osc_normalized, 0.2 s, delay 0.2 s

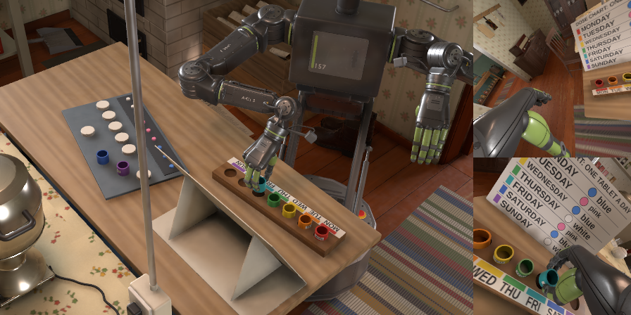R 474 -136 71, 0 -1 -100, 87 -48 0, 29, tips 15 25 124, 24 68 125, 6 69 126, -10 43 56, -22 41 51. L 437 246 285, 0 0 -100, -100 0 0, 96, tips 15 12 123, 21 -106 124, 4 -106 125, -13 -107 122, -28 -104 102. Base. Camera 1689 77 1262, -72 -17 -67, -26 96 4

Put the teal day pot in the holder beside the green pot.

[0.000, 0.000, 0.000, 0.000, 0.000, 0.000, 0.72, 0.000, 0.000, 0.000, 0.000, 0.000, 0.000, 0.000, 0.000, 0.000, 0.000, 0.000, 0.000, 0.000, 0.000, 0.000, 0.000, 0.000, 0.000, 0.000, 0.000, 0.000, -1.00, 0.000, 0.000, 0.000, 0.000, 0.000, 0.000, 0.000, 0.000, 0.000, 0.000, 0.000, 0.000, 0.000, 0.000, 0.000, 0.000, 0.000, 0.000]
